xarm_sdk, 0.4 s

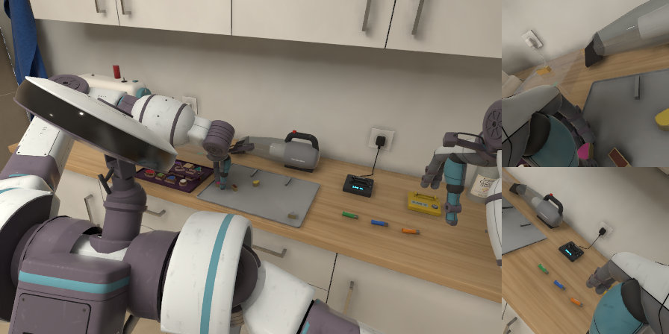R 384 -633 234, 0 0 -100, 100 0 0, 119, tips 21 -14 152, 30 130 154, 6 130 155. L 688 -53 25, 1 -1 -100, -93 -38 -1, 21, tips 21 -36 153, 34 -78 155, 9 -77 154. Base. Camera -274 -297 623, 87 13 -48, 16 -99 3
right.set_servo_cartesian([383.8, -633.1, 233.8, -180.0, 0.0, 90.0])
right.set_gripper_position(850)
right.move_thumb(21.3, -13.6, 151.9)
right.move_index(30.0, 129.6, 153.6)
right.move_middle(5.7, 130.2, 154.5)
left.set_servo_cartesian([687.7, -52.8, 24.7, -179.7, -0.5, -67.9])
left.set_gripper_position(152)
left.move_thumb(21.4, -35.9, 153.3)
left.move_index(33.5, -77.6, 154.6)
left.move_middle(8.9, -77.4, 154.1)
base.move(0.0, 0.0, 0.0)

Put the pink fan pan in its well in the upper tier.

right.set_servo_cartesian([383.7, -633.3, 233.9, -180.0, 0.0, 90.0])
left.set_servo_cartesian([688.4, -48.3, 57.0, -180.0, -0.8, -69.9])
left.set_gripper_position(31)
left.move_thumb(23.5, -55.1, 148.0)
left.move_index(32.5, -68.6, 151.6)
left.move_middle(8.9, -70.4, 151.1)
base.move(0.0, -0.1, 0.0)
